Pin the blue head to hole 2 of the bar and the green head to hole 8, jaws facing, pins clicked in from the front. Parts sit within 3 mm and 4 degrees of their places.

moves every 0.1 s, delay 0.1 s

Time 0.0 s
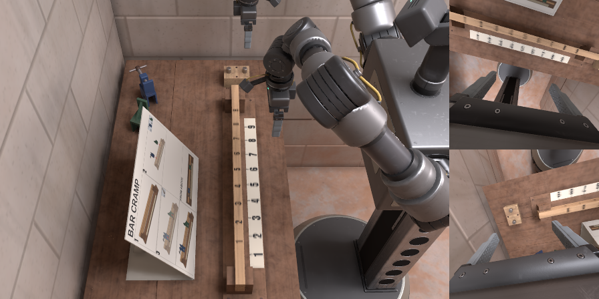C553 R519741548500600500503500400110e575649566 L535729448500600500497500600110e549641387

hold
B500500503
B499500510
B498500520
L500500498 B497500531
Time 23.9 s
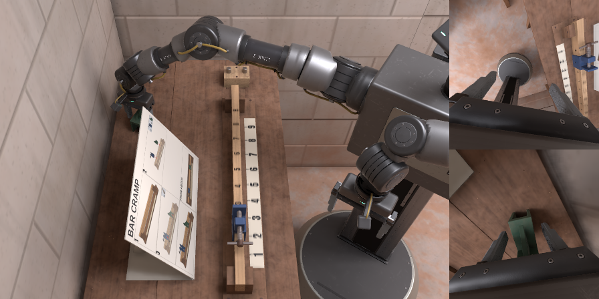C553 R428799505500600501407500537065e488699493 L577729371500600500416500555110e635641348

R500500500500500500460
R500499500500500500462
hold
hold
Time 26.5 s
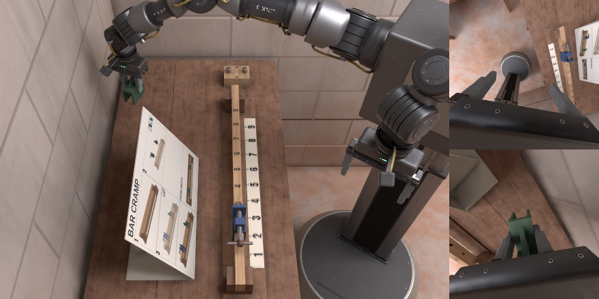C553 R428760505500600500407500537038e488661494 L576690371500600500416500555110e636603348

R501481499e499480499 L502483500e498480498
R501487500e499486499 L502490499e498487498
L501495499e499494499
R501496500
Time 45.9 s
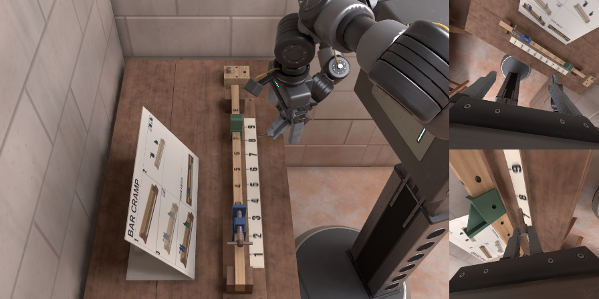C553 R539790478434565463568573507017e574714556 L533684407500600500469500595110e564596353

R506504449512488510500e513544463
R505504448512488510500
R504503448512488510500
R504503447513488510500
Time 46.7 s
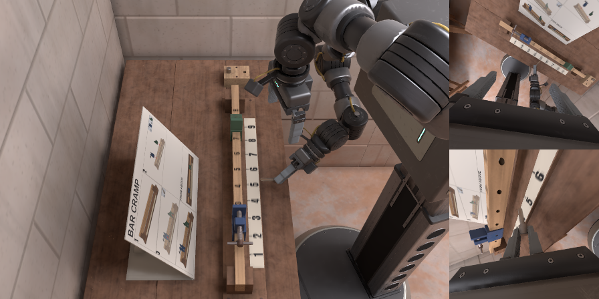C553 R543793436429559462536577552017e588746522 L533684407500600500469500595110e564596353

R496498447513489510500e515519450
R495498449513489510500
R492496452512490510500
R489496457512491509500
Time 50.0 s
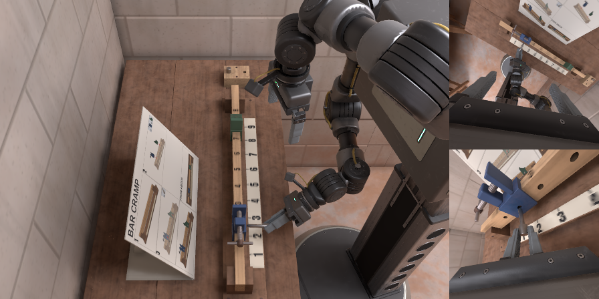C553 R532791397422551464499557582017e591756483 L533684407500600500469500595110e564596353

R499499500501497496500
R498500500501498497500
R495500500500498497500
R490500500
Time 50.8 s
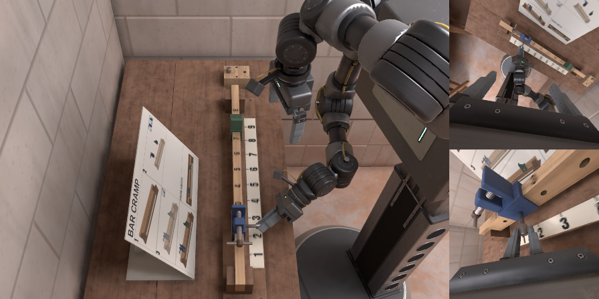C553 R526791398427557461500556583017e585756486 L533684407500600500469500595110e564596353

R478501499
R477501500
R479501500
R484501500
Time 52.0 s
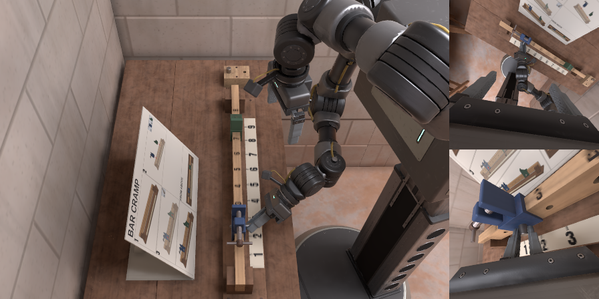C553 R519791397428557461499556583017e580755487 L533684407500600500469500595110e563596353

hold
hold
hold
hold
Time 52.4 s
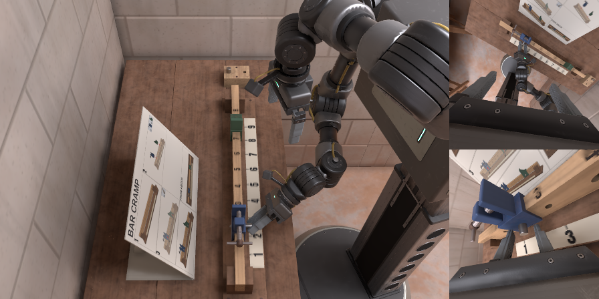C553 R520791397428557461500556583041e580755487 L533684407500600500469500595110e564596353

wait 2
R505496502
R511492506
R519487514499500500500
R525484524498502499500
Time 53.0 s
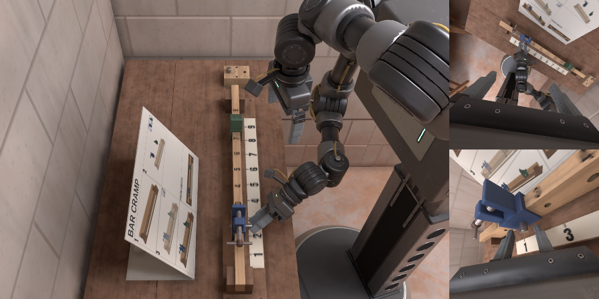C553 R522790398428557461500556583041e582756487 L533684407500600500469500595110e564596353

R527487537495505495500
R523492546492508491500
R517497553490510490500e511488550
R512499555489511489500e504484554
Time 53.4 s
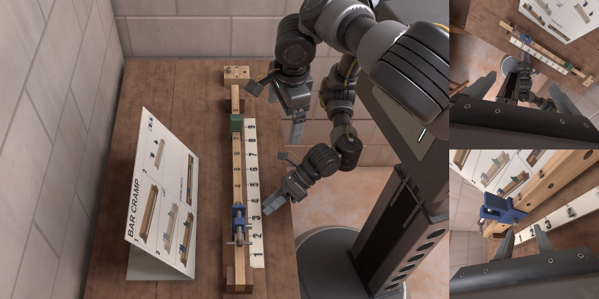C553 R532785412429559461508561579041e590754499 L533684407500600500469500595110e564596353

R508500556488512489500e499479557
R506500557488513489500e495474558
R503500558489513490500
R501500557489513490500
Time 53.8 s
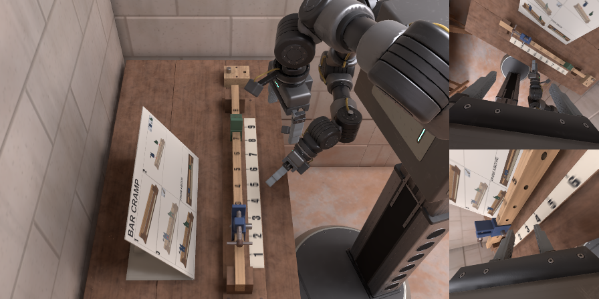C553 R536784435433564463531570564041e590746522 L533684407500600500469500595110e564596353

R498499558489513490500
R496498557489513490500
R494498557490514489500
R493498555490514489500
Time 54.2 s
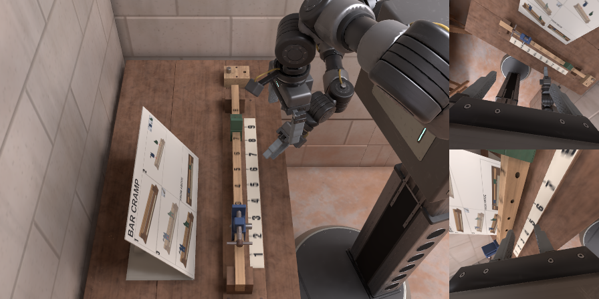C553 R535784458435567465551573546041e583729545 L533684407500600500469500595110e564596353

R492498554490514489500
R491498554490514489500
R490497553490514489500
R490496550491514488500
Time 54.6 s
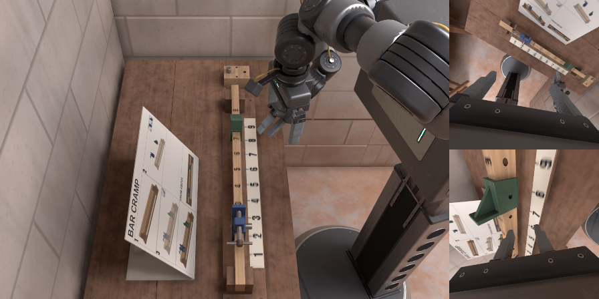C553 R532783481439572467569569524041e573705561 L533684407500600500469500595110e564596353

R489496549491514488500
R488496548491514488500
R487496547492514488500
R487495546492514487500
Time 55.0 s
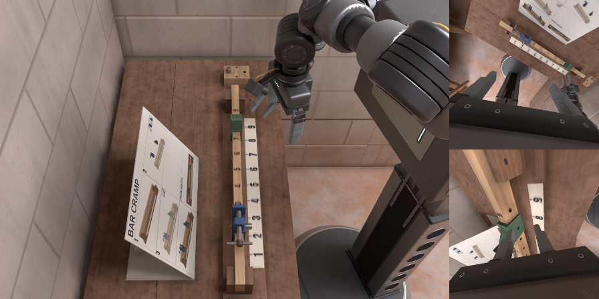C553 R527782501445578469581558501041e565682567 L533684407500600500469500595110e564596353

R486495546492514487500
R486495546493514487500
R485495545493514488500
R484495544493515488500
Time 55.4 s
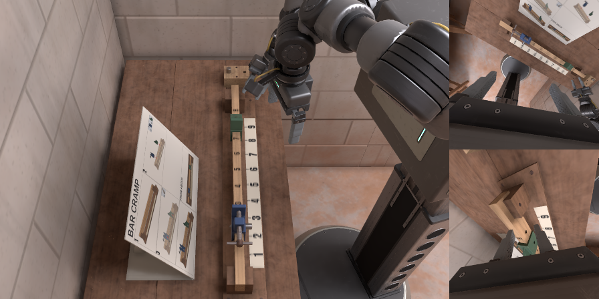C553 R522780520453583470588542479041e561665568 L533684407500600500469500595110e564596353

R483495544494515488500
R483495543495515487500
R482495544495515487500
R481497543495515488500
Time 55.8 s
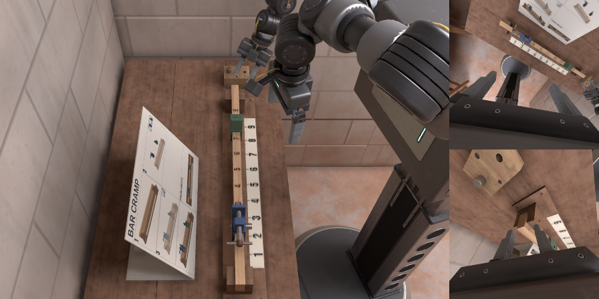C553 R515778538462588471587524457041e560657568 L533684407500600500469500595110e564596353

R480498542496515489500
R481501539497514490500
R484505532497512492500
R487508524498510494500
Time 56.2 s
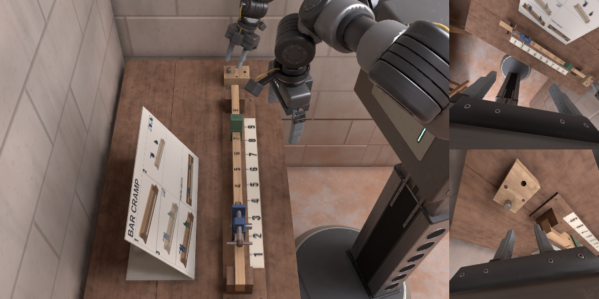C553 R507777555471592473579507439041e559658567 L533684407500600500469500595110e564596353

R493509514499507496500
R496508506500504498500
R499505501500502499500
hold
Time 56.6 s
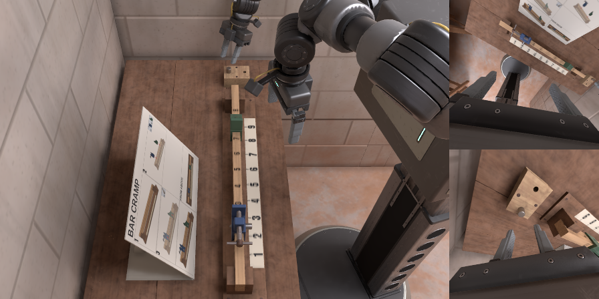C553 R503781562474593473572500431041e559665567 L533684407500600500469500595110e564596353

hold
hold
R500502500499500501500
R500505500498500502500
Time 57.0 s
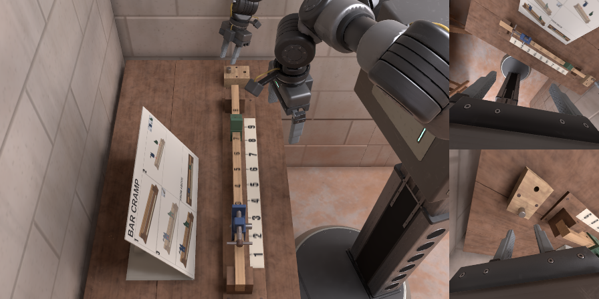C553 R503781562474593473572500430041e559665567 L533684407500600500469500595110e564596353

R501509500495500505500
R500512500492501508500
R501514501491501509500
R500514501491500510500
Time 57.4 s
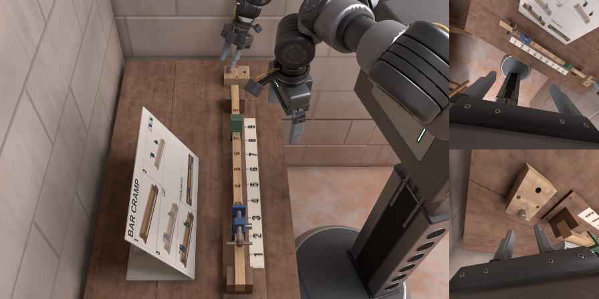C553 R503785562467588466571500430041e560669567 L533684407500600500469500595110e564596353

R500513501492500509500
R501511500493501507500
R501511500495501504500
R501512499498500502500
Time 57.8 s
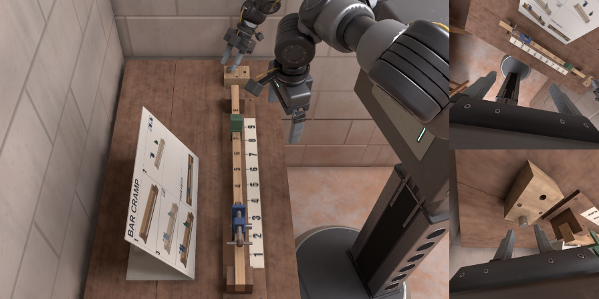C553 R503790562457580457571500429041e562679567 L533684407500600500469500595110e564596353

R500512499
R500509500500500501500
R500505500
hold
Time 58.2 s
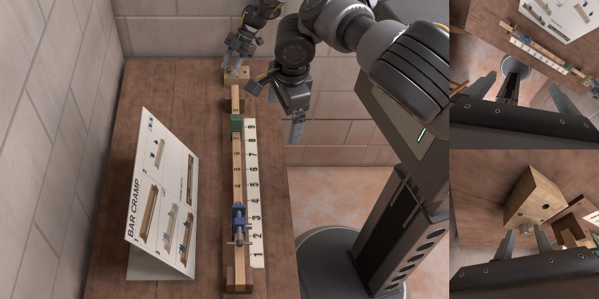C553 R503794562456578456571500430041e564686566 L533684407500600500469500595110e564596353

hold
R500499499500500500460
R500500500
hold
hold
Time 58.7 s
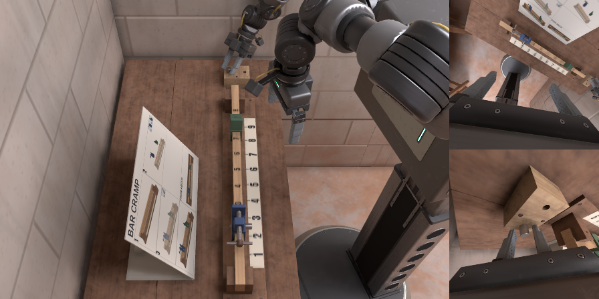C553 R503794562456578456571500430026e564686566 L533684407500600500469500595110e564596353

hold
hold
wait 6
R500494501
R500486501
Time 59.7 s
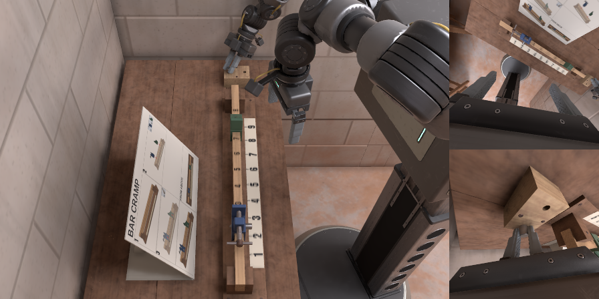C553 R503795562456578456571500430017e564686566 L533684407500600500469500595110e564596353

R500475501
R500466500
R502463496502498502500
R505466492503496504500
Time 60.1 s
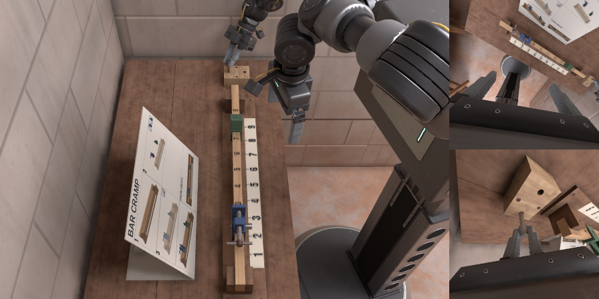C553 R503784562456578456571500430017e563677567 L533684407500600500469500595110e564596353

R508472487505492507500
R509479484507489510500
R510486482509488511500
R510490481509488512500
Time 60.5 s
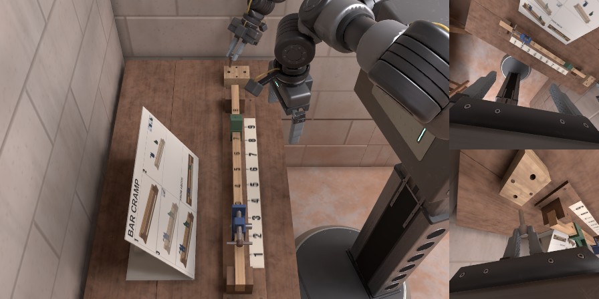C553 R507774557453577458578514439016e560663568 L533684407500600500469500595110e564596353

R510492482510488512500
R510493482510489512500
R510494482511489511500
R510496482511489511500
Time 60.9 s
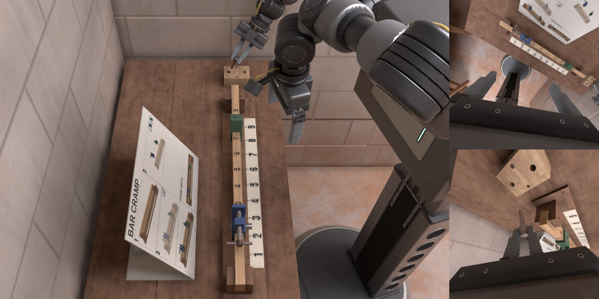C553 R511771550447575460582535456016e559658567 L533684407500600500469500595110e564596353

R509496483511489511500
R509497483512489512500
R509497482512489512500
R509498482512489511500
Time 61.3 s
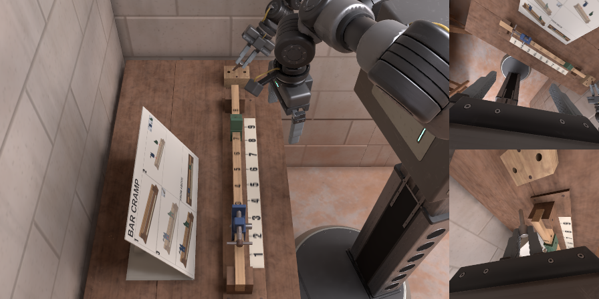C553 R514770543441572464580555476016e559657567 L533684407500600500469500595110e564596353

R509499482512489511500
R509499481512489511500
R510500480512489511500
R510500481512490510500
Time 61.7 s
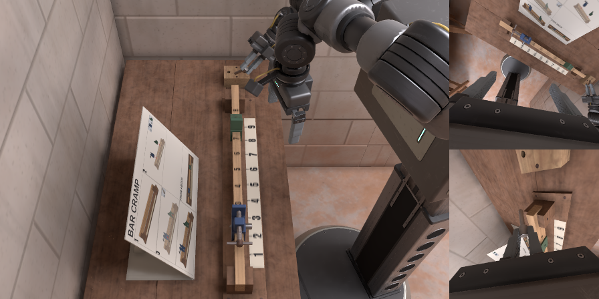C553 R518769535435568466573569499016e560660568 L533684407500600500469500595110e564596353

R511501480512489510500
R510502479512489510500
R511503476512489511500
R511504475513489511500
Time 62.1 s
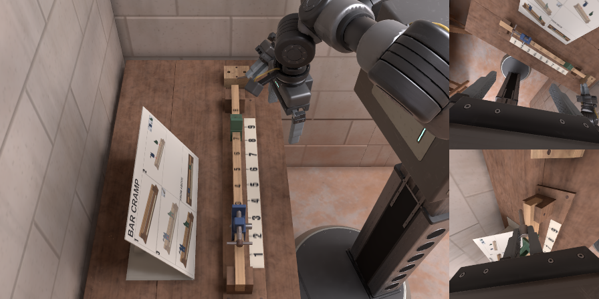C553 R522770527431564468561576522016e563666569 L533684407500600500469500595110e564596353

R512505473513488510500
R513507471512488510500
R514510468512488509500
R515512466512488509500e514537495
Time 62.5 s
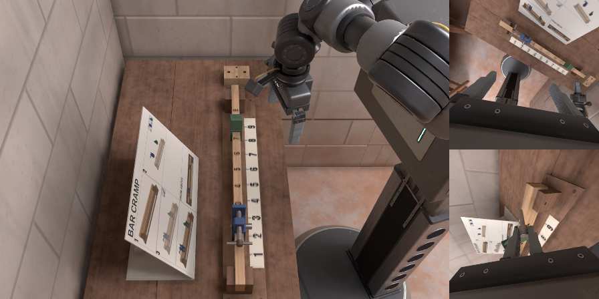C553 R527773516427560467544578544016e568677569 L533684407500600500469500595110e564596353

R514515464512487510500
R513519462512487510500
R511522464512488509500
R508523467513489509500
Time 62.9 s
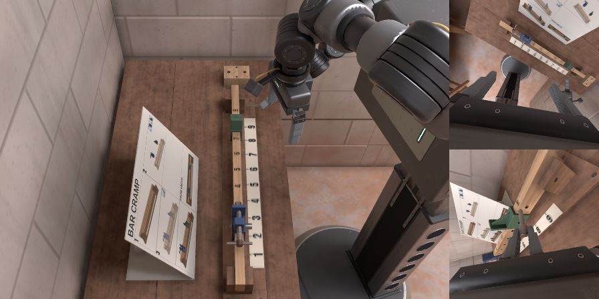C553 R533780501425556464524573564017e574693566 L533684407500600500469500595110e564596353

R504522472513490509500
R501521476512491509500
R496517484510493508500
R493512490508495506500
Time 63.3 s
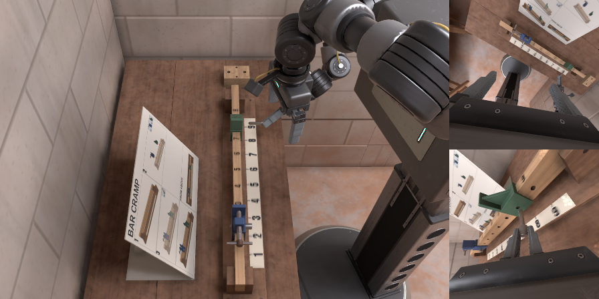C553 R534789490423553463506563578017e580709560 L533684407500600500469500595110e564596353

R493506495506496504500
R495502498504498502500
R497500500502499501500
hold
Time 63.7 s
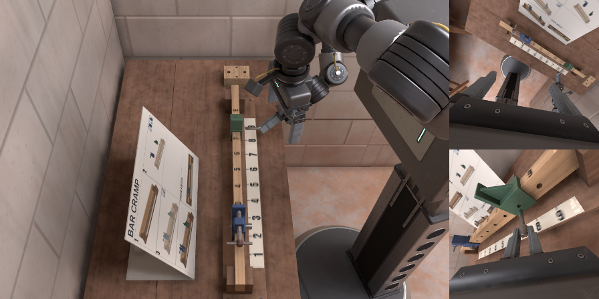C553 R531791488422551464499557582017e580713557 L533684407500600500469500595110e564596353

hold
R501500500
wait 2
R498500499500499499500
R496500499500498498500
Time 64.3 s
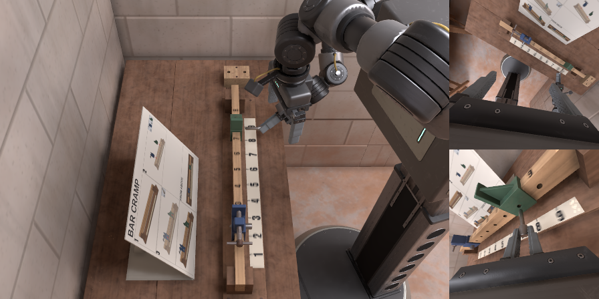C553 R531791488423552463499557582017e580713557 L533684407500600500469500595110e564596353

R495500499500498498500
R494500499500498497500
R492500499
R489500499
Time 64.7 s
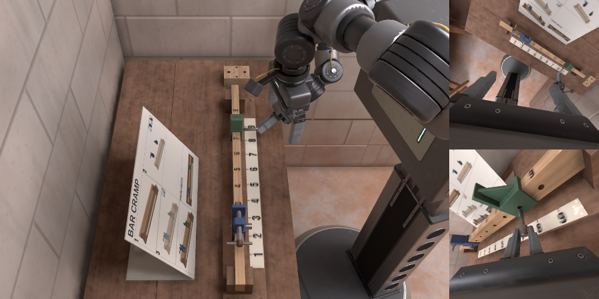C553 R529791488425554461498557582017e578711558 L533684407500600500469500595110e564596353

R488500499
R484500499
R480501499
R481501499
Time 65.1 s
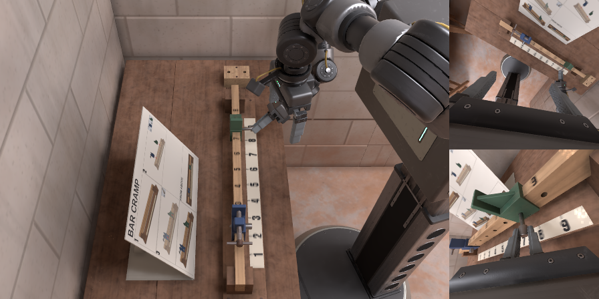C553 R524791488425554461499557582017e575710558 L533684407500600500469500595110e564596353

R481501499
R481500499
R480500499
R483500499
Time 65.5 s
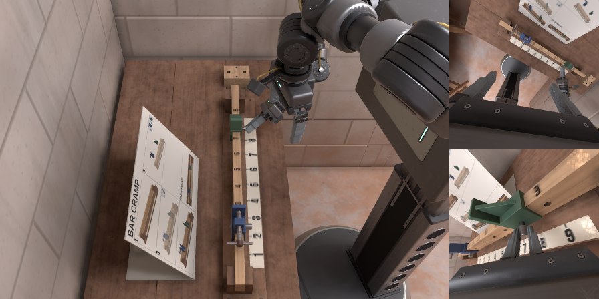C553 R519791487426555461499557582016e572709558 L534684407500600500470500595110e564596353

R487500499
R492500499
R495500499
R498500500
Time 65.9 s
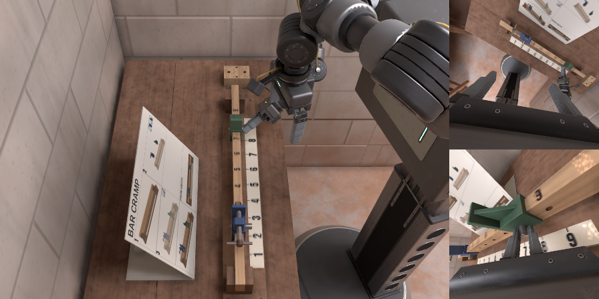C553 R517791487426555461499557582016e571709558 L534684407500600500470500595110e564596353

R501500499
R503500499
R503500499
R503500500500500500524
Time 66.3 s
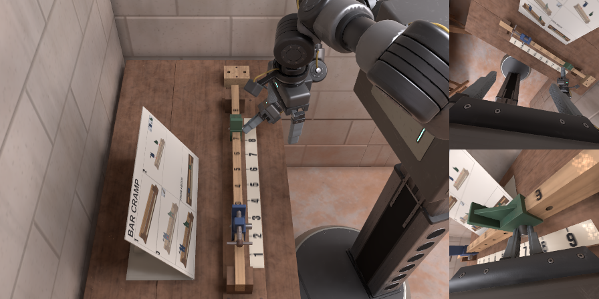C553 R517791487426555461499557582016e572709558 L533684407500600500469500595110e564596353

hold
hold
R501500500 L500500500
hold
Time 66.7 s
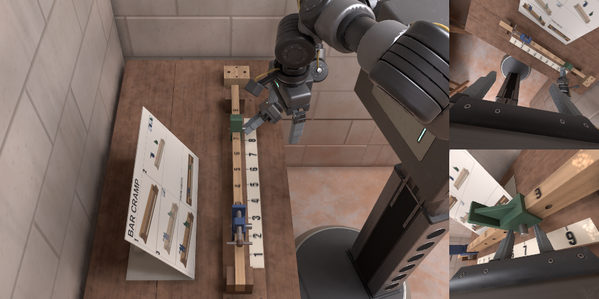C553 R518791487426555461499557582040e572710558 L533684407500600500469500595110e564596353

hold
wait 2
R500500499
hold
R499500498
